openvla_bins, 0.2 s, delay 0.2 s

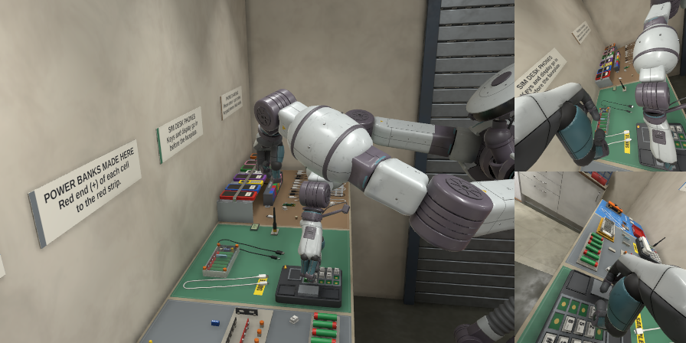R 174 322 1272, 7 92 39, -37 39 -84, 8, tips 24 38 133, 26 78 136, 9 54 93. L 39 27 1168, 4 95 31, 31 28 -91, 10, tips 24 -37 133, 26 -80 136, 9 -55 93. Base. Camera 773, -4 -95 -31

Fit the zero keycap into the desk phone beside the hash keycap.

108 141 100 126 149 137 17 128 128 128 128 128 128 128 128 128 128 128 128 128 128 128 21 128 128 128 128 128 128 128 128 128 128 128 128
